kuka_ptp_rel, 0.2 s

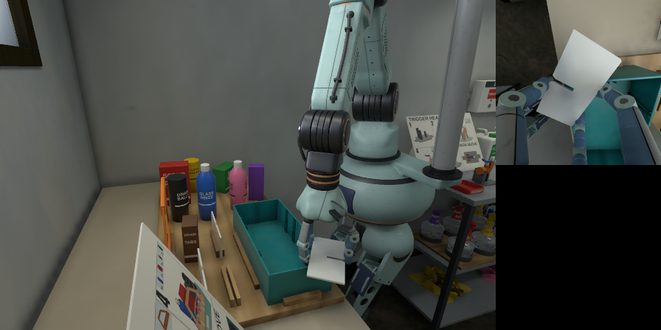R joints -40 34 110 -3 32 79, 340 310 97, -3 2 -100, 81 -59 -4, 64, tips 0 -55 149, 26 18 151, -27 19 151. Torso joints 303. Base. Camera 616 726 455, -27 -90 -33, -96 29 0

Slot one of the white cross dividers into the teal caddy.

PTP_REL {A1 0.03, A2 0.31, A3 -0.05, A4 -0.01, A5 -0.26, A6 -0.01}
GRIP(49.3)
